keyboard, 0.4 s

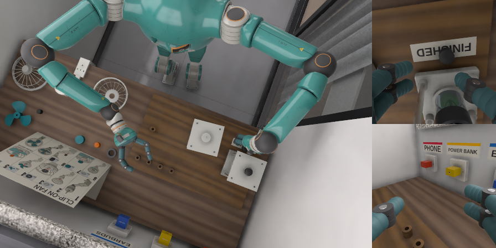R -182 911 -85, 50 7 -86, -86 -1 -51, 69, tips 0 -44 145, 12 43 147, -12 43 146. L 257 978 -20, -2 100 -6, 86 -1 -52, 47, tips 0 33 145, 12 -32 147, -12 -32 146. Base. Camera 1086, 0 100 7, 100 0 0

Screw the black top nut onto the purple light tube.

L> d18 f39 s11 k1 q5
